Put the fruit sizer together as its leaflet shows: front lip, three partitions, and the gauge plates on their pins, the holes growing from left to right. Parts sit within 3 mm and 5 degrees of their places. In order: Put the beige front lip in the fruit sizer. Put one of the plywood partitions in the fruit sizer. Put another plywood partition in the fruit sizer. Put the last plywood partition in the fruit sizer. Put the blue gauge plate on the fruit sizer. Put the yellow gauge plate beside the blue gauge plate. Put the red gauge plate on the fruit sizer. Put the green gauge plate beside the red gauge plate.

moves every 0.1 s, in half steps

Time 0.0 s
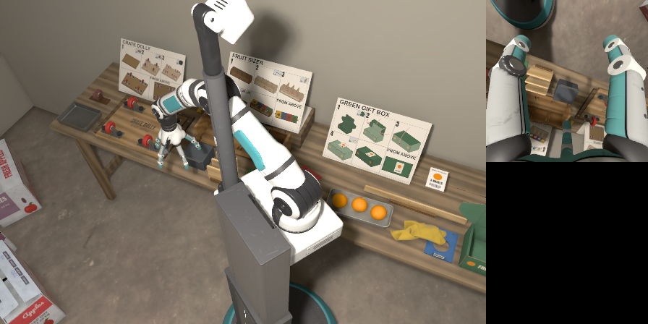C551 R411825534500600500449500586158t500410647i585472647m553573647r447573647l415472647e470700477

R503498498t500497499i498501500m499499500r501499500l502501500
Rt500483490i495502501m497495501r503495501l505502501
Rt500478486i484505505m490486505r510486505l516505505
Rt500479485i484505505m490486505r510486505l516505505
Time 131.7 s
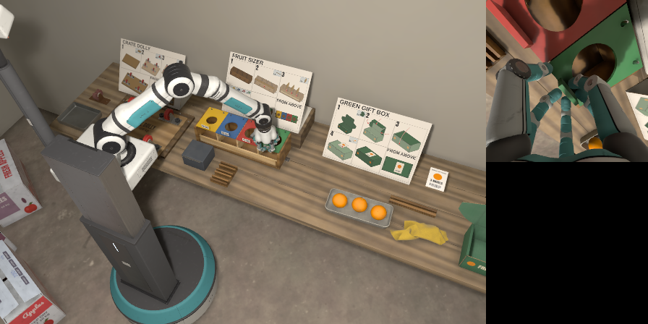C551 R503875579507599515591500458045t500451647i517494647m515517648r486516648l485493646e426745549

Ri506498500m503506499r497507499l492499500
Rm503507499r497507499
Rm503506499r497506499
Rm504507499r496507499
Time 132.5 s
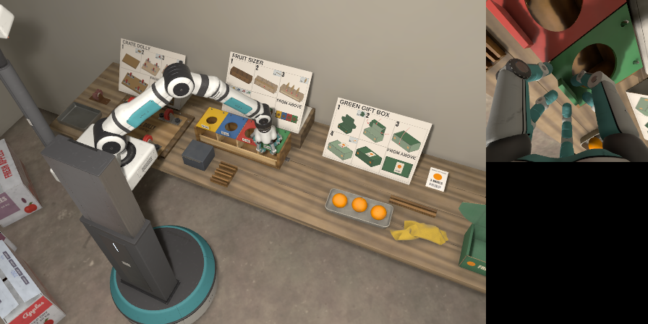C551 R503875579507599515591500458065t500451647i523492647m521529647r479529647l477492646e426745549

R497480499t500505499i519494499m505507500r496506500l481494500
R496464498t500500499i521494500m506509500r494509500l480494500
R489450493t500493500i517495500m507510500r493510500l484495500
R481442484t500490500i514496500m507510500r493510500l487496500
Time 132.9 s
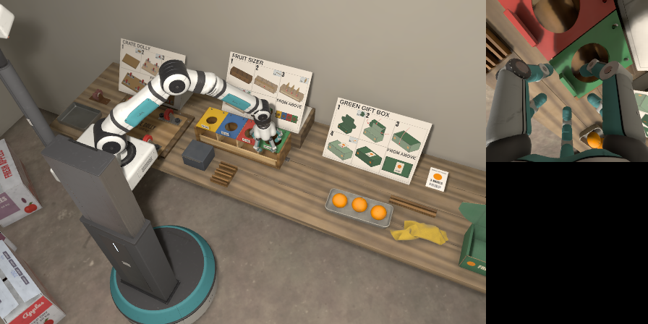C551 R502866578507599515591500458080t500452646i545485647m528538647r472539647l455486647e423740548

R463434471t500489501i512496500m507510500r493510500l488496500
R447426459t500489500i512496500m507510500r493510500l488496500
R436424457t500488500i511496500m507510500r493510500l488496500
R436430457t500488500i511496500m507510500r493510500l488496500
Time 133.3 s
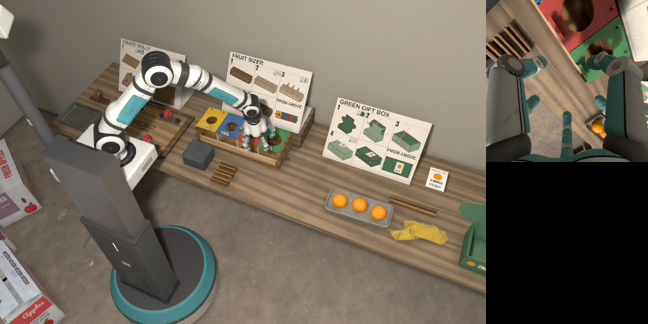C551 R491851570508599515591500458108t500438647i559481647m536550647r464550647l442481647e412726542

R449446466t500488500i511496500m507510500r493510500l488496500
R463462478t500489500i512496500m507510500r493510500l488496500
R482480490t500489500i512496500m507510500r493509500l489496500
Rt500488500i512496500m507509500r493509500l489496500
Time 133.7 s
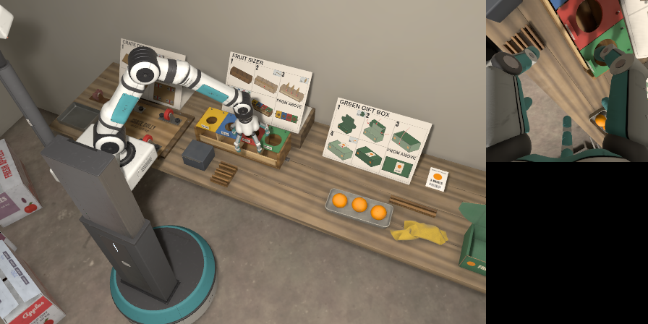C551 R485845566507599515591500458133t500425647i571477647m543560647r457560647l429477647e403719539

Ri511497499m507509499r493509499l489496499
Rt500488500i511497500m507509500r493510500l489497500
R496498498t500494501m505507500l492498500
R496498498t500495500m503504500r497504500
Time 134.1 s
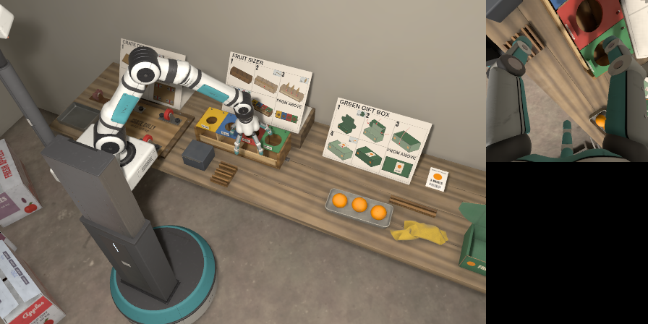C551 R485845565507599515591500458158t500411647i585472647m553573647r447573647l415472647e403719539

hold
hold
hold
hold
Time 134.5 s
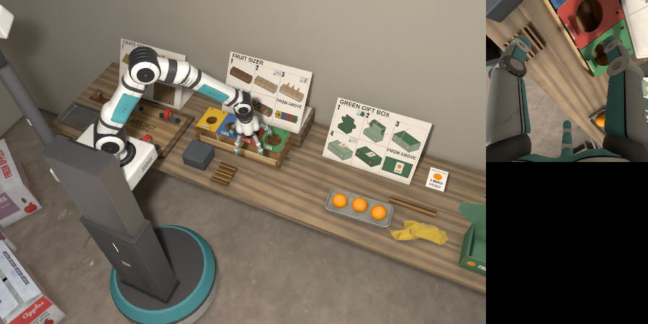C551 R485845565507599515591500458158t500410647i585472647m553573647r447573647l415472647e403719539

hold
hold
hold
hold
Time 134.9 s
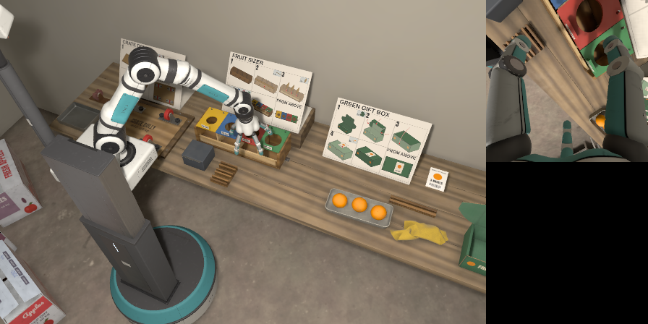C551 R485845565507599515591500458158t500410647i585472647m553573647r447573647l415472647e403719539

done
